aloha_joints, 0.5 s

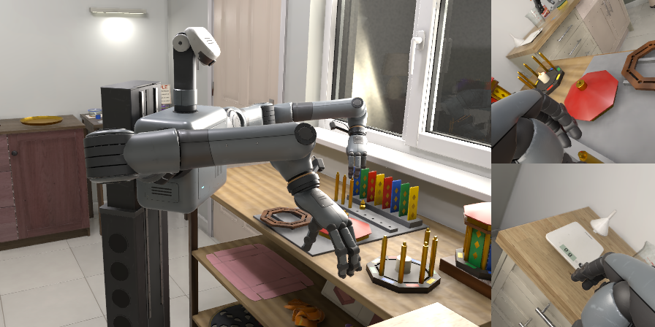R joints 47 103 -36 119 -107 77 -111, 499 -329 226, 0 0 -100, 85 -53 0, 96, tips 17 -13 122, 29 106 123, 6 107 125, -18 107 121. L joints 14 86 -5 77 123 -93 -83, 465 531 153, 1 -1 -100, -22 98 -1, 28, tips 17 -25 124, 26 -69 124, 6 -69 124, -13 -40 66. Torso joints 610. Base. Camera 601 -1248 665, -28 92 -27, 96 29 2
[0.249, 1.505, -0.092, 1.338, 2.140, -1.628, -1.443, 0.29, 0.017, -0.025, 0.124, 0.026, -0.069, 0.124, 0.006, -0.069, 0.124, -0.013, -0.040, 0.066, 0.826, 1.797, -0.633, 2.080, -1.864, 1.340, -1.932, 1.00, 0.017, -0.013, 0.122, 0.029, 0.106, 0.123, 0.006, 0.107, 0.125, -0.018, 0.107, 0.121, 0.610, 0.000, 0.000, 0.000]

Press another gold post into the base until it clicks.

[0.243, 1.473, -0.140, 1.327, 2.120, -1.583, -1.482, 0.19, 0.017, -0.031, 0.124, 0.026, -0.066, 0.125, 0.006, -0.064, 0.124, -0.013, -0.040, 0.066, 0.796, 1.790, -0.598, 2.078, -1.868, 1.348, -1.934, 1.00, 0.017, -0.013, 0.122, 0.029, 0.106, 0.124, 0.006, 0.107, 0.125, -0.018, 0.107, 0.121, 0.610, 0.000, 0.000, 0.000]
